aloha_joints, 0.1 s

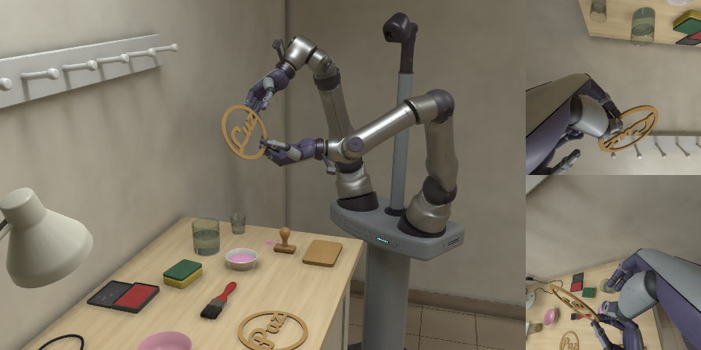R joints -43 26 66 -48 69 143, 589 -46 394, 64 56 -52, 33 -82 -47, 28, tips 16 29 137, 24 73 138, 6 74 137, -14 74 134. L joints -11 23 99 129 33 65, 631 43 311, 85 -16 51, -20 78 59, 0, tips 17 -42 137, 23 -58 138, 5 -56 137, -12 -54 134. Camera 1548 1228 732, -57 -75 -32, -79 61 -1
[-0.192, 0.396, 1.735, 2.255, 0.570, 1.131, 0.00, 0.017, -0.042, 0.137, 0.023, -0.058, 0.138, 0.005, -0.056, 0.137, -0.012, -0.054, 0.134, -0.751, 0.445, 1.158, -0.832, 1.209, 2.497, 0.26, 0.016, 0.029, 0.137, 0.024, 0.073, 0.138, 0.006, 0.074, 0.137, -0.014, 0.074, 0.134]

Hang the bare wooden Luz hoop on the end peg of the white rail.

[-0.203, 0.400, 1.745, 2.307, 0.585, 1.093, 0.00, 0.017, -0.062, 0.129, 0.022, -0.044, 0.132, 0.005, -0.054, 0.136, -0.012, -0.051, 0.133, -0.765, 0.517, 1.048, -0.842, 1.249, 2.606, 0.26, 0.016, 0.029, 0.137, 0.024, 0.073, 0.138, 0.005, 0.074, 0.137, -0.014, 0.074, 0.134]
